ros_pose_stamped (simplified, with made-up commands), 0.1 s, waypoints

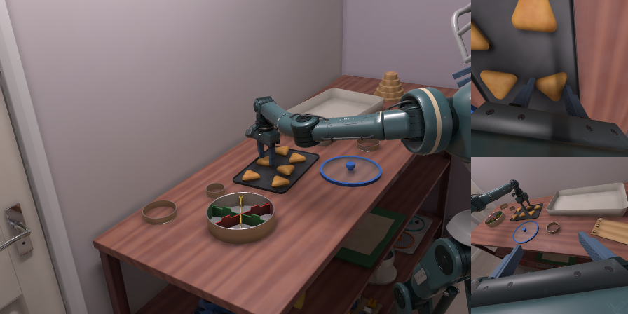R 444 -132 269, 32 83 -45, 91 -40 -9, 110. L 499 559 32, 0 0 -100, 91 41 0, 54. Base. Camera -1124 879 864, 89 -11 -44, -16 -98 -7
right_pose: {position: {x: 0.4444, y: -0.1321, z: 0.2694}, orientation: {x: -0.727, y: -0.444, z: -0.416, w: 0.318}}
right_gripper: {position: 0.1100}
left_pose: {position: {x: 0.4988, y: 0.5595, z: 0.0318}, orientation: {x: -0.543, y: -0.840, z: -0.001, w: 0.002}}
left_gripper: {position: 0.0545}
base: {forward: 0.0000, left: 0.0000, turn_left: 0.000}

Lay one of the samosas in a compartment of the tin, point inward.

left_pose: {position: {x: 0.4988, y: 0.5595, z: 0.0418}, orientation: {x: -0.539, y: -0.842, z: -0.004, w: 0.004}}
left_gripper: {position: 0.0535}
base: {forward: -0.0003, left: 0.0005, turn_left: 0.000}
